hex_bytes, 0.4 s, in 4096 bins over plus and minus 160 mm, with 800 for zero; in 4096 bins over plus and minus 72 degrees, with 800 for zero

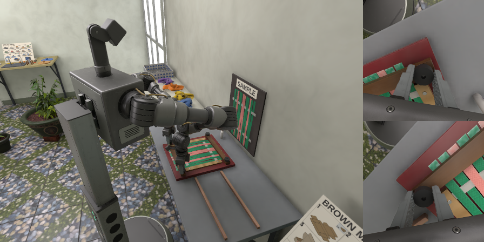R -18 856 896, 0 100 0, 21 0 98, 30. L -106 855 1176, 0 100 0, 33 0 95, 31. Base. Camera 908, -1 51 86, 100 3 0

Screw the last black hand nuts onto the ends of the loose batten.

7FE8068028057F9DB9CDF7F97F78028027FFDA0CD8800800800
